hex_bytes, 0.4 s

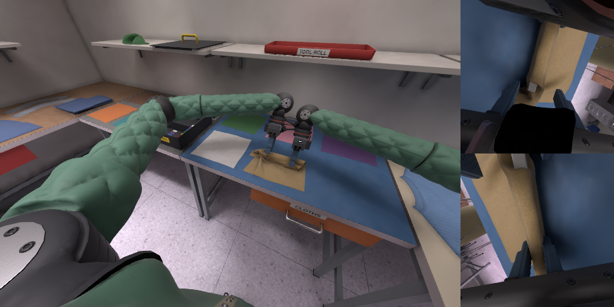R 271 479 485, -20 89 -41, 40 45 80, 20. L 178 452 545, -20 89 -40, -40 -45 -80, 57. Base. Camera 1267, 0 66 75, 100 0 0

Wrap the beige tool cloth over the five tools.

8008437E29E5800801D6E7AA81C7888EB80880583C800800800
